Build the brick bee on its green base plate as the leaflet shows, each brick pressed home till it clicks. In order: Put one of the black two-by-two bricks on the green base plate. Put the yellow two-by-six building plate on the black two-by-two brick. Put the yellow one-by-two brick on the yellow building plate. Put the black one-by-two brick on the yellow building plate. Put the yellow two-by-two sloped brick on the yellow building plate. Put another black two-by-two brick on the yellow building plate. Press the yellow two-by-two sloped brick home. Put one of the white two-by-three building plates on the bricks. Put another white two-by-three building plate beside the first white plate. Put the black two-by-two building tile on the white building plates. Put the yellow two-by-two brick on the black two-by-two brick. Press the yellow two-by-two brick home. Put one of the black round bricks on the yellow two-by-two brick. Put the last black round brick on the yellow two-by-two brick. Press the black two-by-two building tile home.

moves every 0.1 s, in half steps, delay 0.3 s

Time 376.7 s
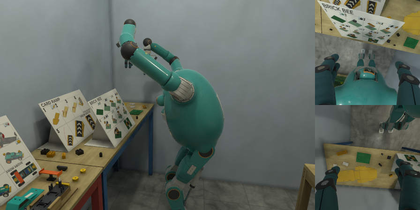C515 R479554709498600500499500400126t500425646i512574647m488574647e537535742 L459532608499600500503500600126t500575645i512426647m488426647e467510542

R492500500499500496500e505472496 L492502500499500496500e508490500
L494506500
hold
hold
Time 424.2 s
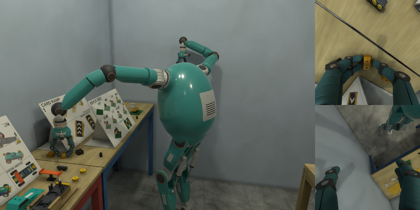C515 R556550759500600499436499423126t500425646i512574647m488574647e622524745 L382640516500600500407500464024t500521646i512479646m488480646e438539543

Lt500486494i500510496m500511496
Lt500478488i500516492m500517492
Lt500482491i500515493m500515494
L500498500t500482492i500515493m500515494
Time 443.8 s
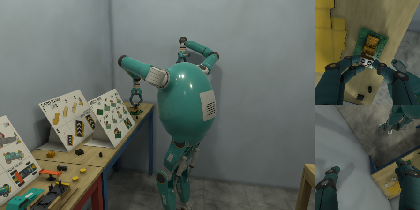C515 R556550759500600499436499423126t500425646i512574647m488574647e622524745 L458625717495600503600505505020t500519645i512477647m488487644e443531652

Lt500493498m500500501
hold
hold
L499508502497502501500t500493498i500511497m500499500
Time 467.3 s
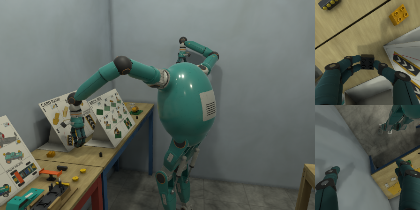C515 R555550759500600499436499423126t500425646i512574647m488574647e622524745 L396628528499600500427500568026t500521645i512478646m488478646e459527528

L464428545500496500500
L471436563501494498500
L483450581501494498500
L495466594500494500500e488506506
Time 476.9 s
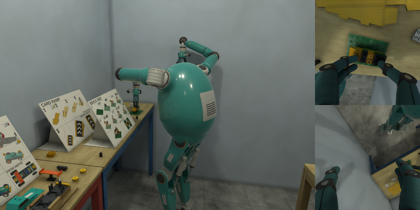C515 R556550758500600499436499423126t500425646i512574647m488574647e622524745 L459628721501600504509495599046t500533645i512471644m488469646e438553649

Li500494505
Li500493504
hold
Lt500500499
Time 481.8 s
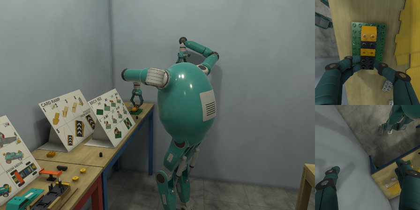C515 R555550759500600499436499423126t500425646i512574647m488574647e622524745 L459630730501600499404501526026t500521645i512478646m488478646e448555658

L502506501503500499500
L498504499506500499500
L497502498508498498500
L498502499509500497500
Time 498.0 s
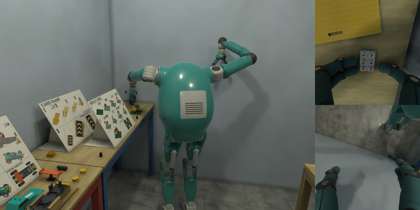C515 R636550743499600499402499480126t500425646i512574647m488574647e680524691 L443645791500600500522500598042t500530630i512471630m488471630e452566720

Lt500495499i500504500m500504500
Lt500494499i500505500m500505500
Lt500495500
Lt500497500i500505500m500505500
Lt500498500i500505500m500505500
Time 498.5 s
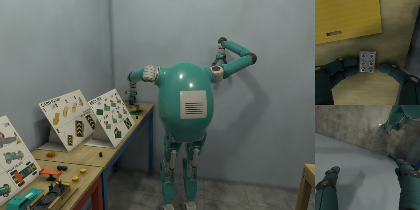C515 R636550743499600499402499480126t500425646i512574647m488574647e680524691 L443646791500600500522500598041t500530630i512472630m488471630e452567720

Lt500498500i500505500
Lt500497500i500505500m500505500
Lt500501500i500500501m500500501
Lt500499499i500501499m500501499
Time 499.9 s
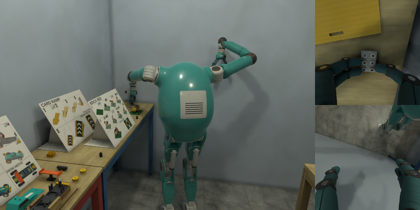C515 R636550743499600499402499480126t500425646i512574647m488574647e680524691 L443644791499600500522500598026t500523629i512481630m488481630e451565719

L500484500t500494498
L500494500
hold
hold
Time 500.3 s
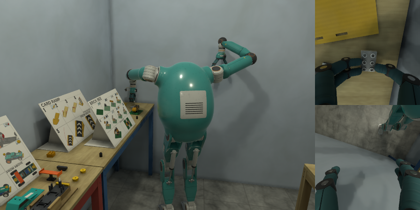C515 R636550743499600499402499480126t500425646i512574647m488574647e680524691 L443638791499600500522500598025t500523629i512481631m488481631e448562719

L507496488
L516490469
L523486448
L528484434
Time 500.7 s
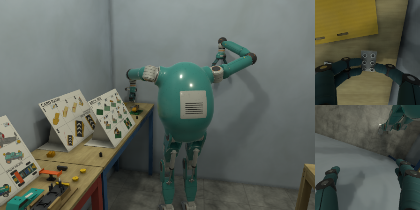C515 R636550743499600499402499480126t500425646i512574647m488574647e680524691 L443637791500600500522500598025t500523630i512481631m488481631e448561719

L525484420e434460442
L520486409
L516488399498502498500
L510490395498504498500
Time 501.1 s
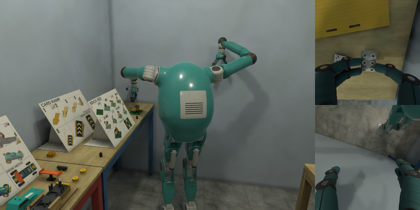C515 R636550743499600499402499480126t500425646i512574647m488574647e680524691 L448634782499600500522500598025t500523630i512481631m488481631e436556710

L507490393
L507488393498502498500
L507490393
L508490395498504498500
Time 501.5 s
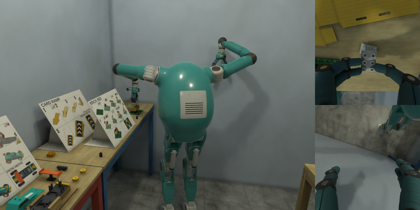C515 R636550743499600499402499480126t500425646i512574647m488574647e680525691 L451632761499600500523500597025t500523630i512481631m488481631e423548695

L508490401e478470433
L507492411498502500500
L504498438
L502504466
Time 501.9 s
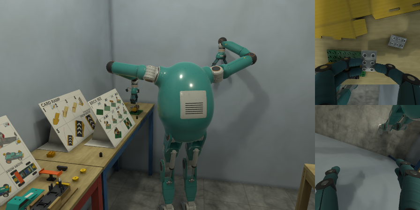C515 R636550743499600499402499480126t500425646i512574647m488574647e680525691 L453629738500600500525500597025t500523630i512481631m488481631e415543679

L501506486
L502504494
L500502496498502500500
hold
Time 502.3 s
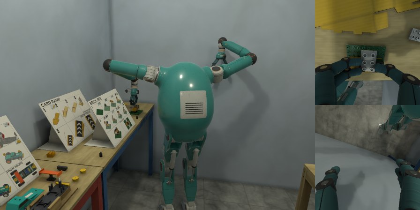C515 R636550743499600500402499480126t500425646i512574647m488574647e680525691 L453628724499600500526500597025t500523630i512481631m488481631e412539669

hold
hold
hold
L496502500502500498500
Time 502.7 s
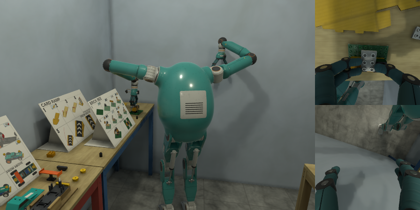C515 R636550743499600499402499480126t500425646i512574647m488574647e680525691 L453629723500600499527501596025t500523630i512481631m488481631e412539669

L494504498
L496504496
L498504498
L500504500
L500504500
L502504500
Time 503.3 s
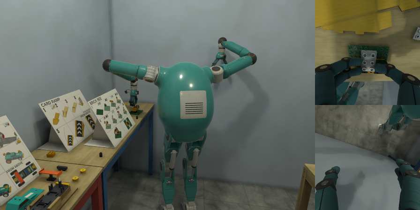C515 R636550743499600499402499480126t500425646i512574647m488574647e680525691 L453630723500600499527500596025t500523630i512481631m488481631e412539668

L502504500
L500506500
L500510500
L500510500
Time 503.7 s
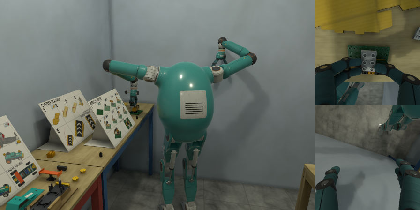C515 R636550743499600499402499480126t500425646i512574647m488574647e680525691 L453630723500600500527500596025t500523630i512481631m488481631e412540668

L498510500500498498500
L498508498
hold
hold
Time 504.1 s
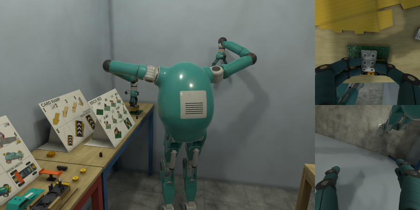C515 R637550743499600499402499480126t500425646i512574647m488574647e680525691 L453631723500600500527500596025t500523630i512481630m488481630e412540669

L500510498
L500514498
hold
hold
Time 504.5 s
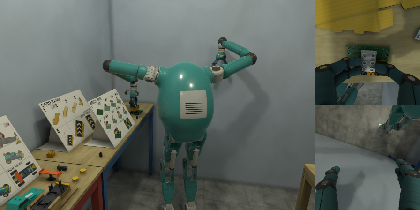C515 R637550743499600499402499480126t500425646i512574647m488574647e680525691 L453632723502600500526499597025t500523629i512481630m488481630e412540668

hold
L500506498t500497499i500503500m500503500
L500500498t500500501i500501500m500501500
Lt500502500i500498500m500498500
L500500500t500503500i500497500m500497500
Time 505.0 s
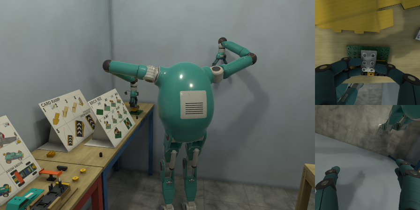C515 R637550743499600499402499480126t500425646i512574647m488574647e680525691 L453632723501600500526499597025t500523629i512481630m488481630e412540668

Lt500505500i500495500m500495500
Lt500506500i500494500m500494500
Li500495500
L500500500
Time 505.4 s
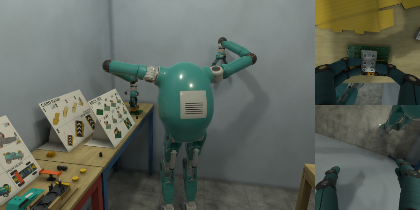C515 R636550743499600499402499480126t500425646i512574647m488574647e680525691 L453632723501600500526500597029t500525629i512479630m488479630e412540668

Lt500501501i500499500m500500501
Lt500503501i500497500m500497501
Lt500501501
Lt500501500i500498500m500497500
hold
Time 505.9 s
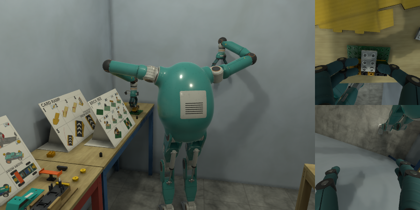C515 R636550743499600500402499480126t500425646i512574647m488574647e680525691 L453632723501600500526500597039t500530629i512474630m488474630e412540668

L500490502m500498500
L498474504500496500500
L495468522500478500500t500499500m500499500
L491478547500452500500m500501500
L488494565500436502500m500501500
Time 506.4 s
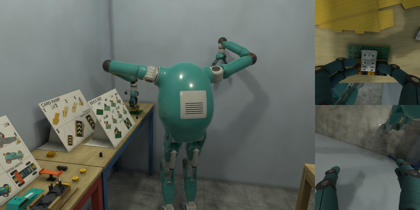C515 R636550743499600499402499480126t500425646i512574647m488574647e680525691 L453631723501600500526500597042t500531629i512472631m488471631e412540668

L486508573500430502500e515514555
L486516573500428500500
L486516571500428500500
L484518569500428502500
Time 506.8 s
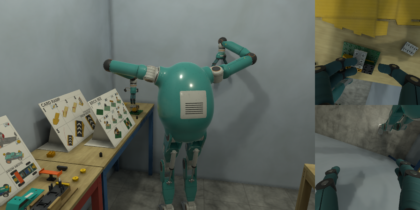C515 R636550743499600499402499480126t500425646i512574647m488574647e680525691 L451626731501600500496500600042t500530629i512472631m488471631e413540672

L484516573502430502500
L486516573502430502500
L486516571502430502500
L489520555500444502500e525516543
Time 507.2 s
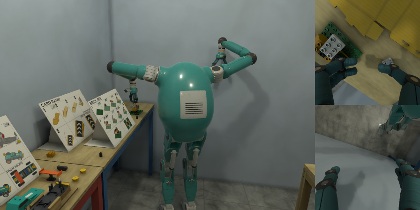C515 R636550743499600499402499480126t500425646i512574647m488574647e680524691 L448630747501600499445501584042t500530629i512472631m488471631e417544684

L494526532500466500500e518512529
L497520514502484500500
L498508504
hold
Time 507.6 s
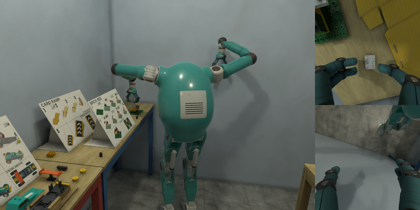C515 R636550743499600499402499480126t500425646i512574647m488574647e680525691 L445634761500600499413500549042t500530629i512472631m488471631e422549695

L500502500
hold
hold
hold
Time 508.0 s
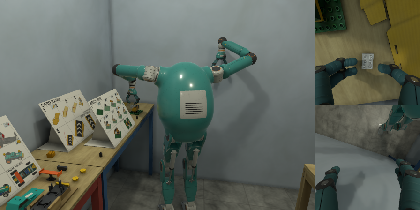C515 R636550743499600500402499480126t500425646i512574647m488574647e680525691 L445636763500600500409500542042t500530629i512472631m488471631e423550696

hold
hold
L498498500
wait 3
L500512498
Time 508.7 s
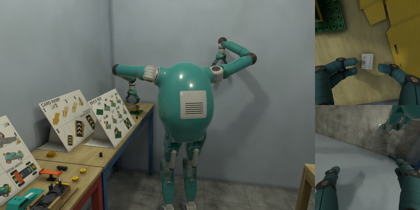C515 R636550743499600499402499480126t500425646i512574647m488574647e680525691 L445636763500600500409500542042t500530629i512472631m488471631e423550696

L500526498
L498534498
L498532500
L500528500
L502520500
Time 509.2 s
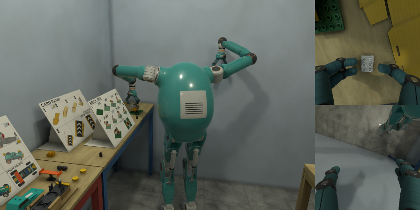C515 R636550743499600499402499480126t500425646i512574647m488574647e680525691 L445640763500600500409500542042t500530629i512471631m488471631e424552696

L500512500500500502500
L498508500
hold
hold
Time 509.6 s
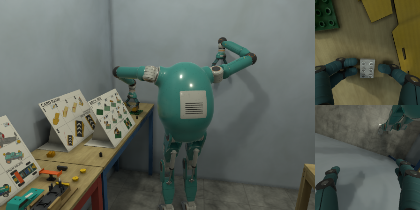C515 R636550743499600499402499480126t500425646i512574647m488574647e680525691 L445645763500600500409500542042t500530629i512472631m488471631e424555697

Lt500496500i500504500m500504500
Lt500495500i500505500m500505500
Li500505500m500505500
Lt500497500i500505500m500505500
Lt500498500i500505500m500505500
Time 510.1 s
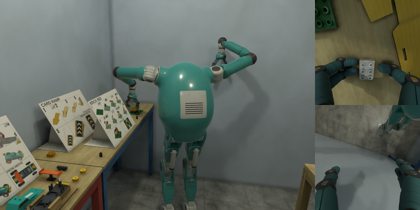C515 R636550743499600499402499480126t500425646i512574647m488574647e680525691 L445646763499600500409499542040t500529629i512472631m488472631e425555698

Lt500498500i500505500m500505500
Lt500497500i500505500m500505500
Lt500501500i500501500m500501500
Lt500499499i500501499m500501499
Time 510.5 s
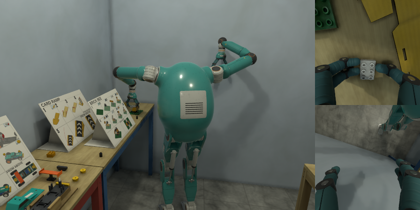C515 R636550743499600499402499480126t500425646i512574647m488574647e680525691 L445646763499600500409499542030t500525629i512478630m488478630e425555698

Lt500498498
Lt500495499i500503499m500503499
L500498500t500496499
L500494500
L500490500i500503499m500503499
L500486500t500496499i500503499m500503499
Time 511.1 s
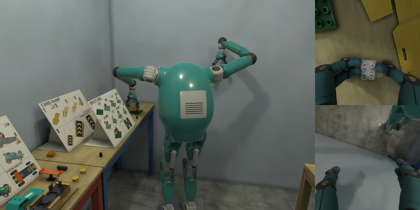C515 R636550743499600499402499480126t500425646i512574647m488574647e680525691 L444645763499600500409499542027t500524629i512480630m488480630e425555698

L500478500i500504499m500504499
L502474500
L502472500t500494497i500505498m500505498
L500474500
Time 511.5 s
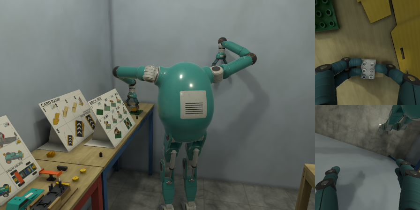C515 R636550743499600499402499480126t500425646i512574647m488574647e680525691 L444643763499600500409499542025t500523630i512481630m488481630e424554697

L500484500
L500494500
hold
hold
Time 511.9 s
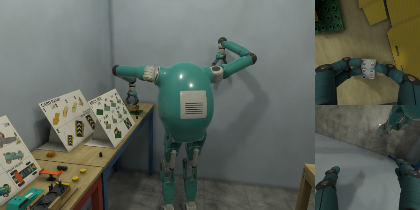C515 R636550743499600499402499480126t500425646i512574647m488574647e680525691 L445638763499600500409499542025t500523630i512481631m488481631e423551696

L504486494500506500500
L507472484500516500500
L516470461500538500500
L522478439498558500500
L526482428498568500500
